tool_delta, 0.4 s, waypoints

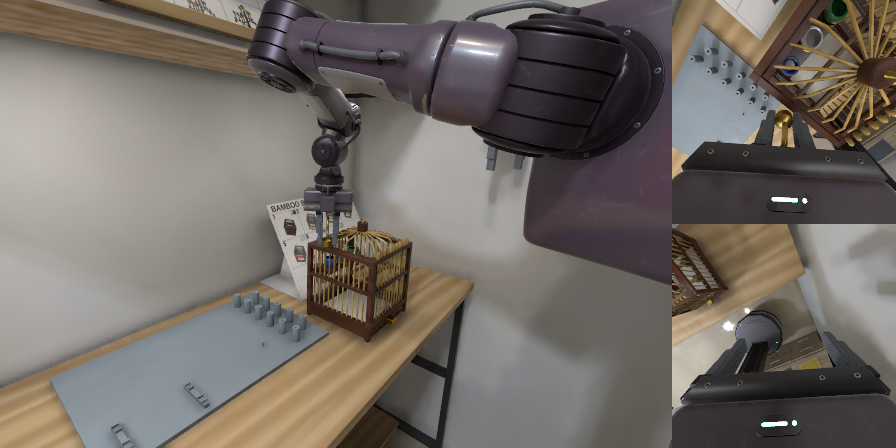R 461 74 909, 0 100 0, 86 0 51, 110. L -12 252 759, 0 100 0, 100 0 -4, 24. Base. Camera 487, 1 27 96, 100 -4 0

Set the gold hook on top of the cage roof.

R500500500 L547557445500500467476 B500500500
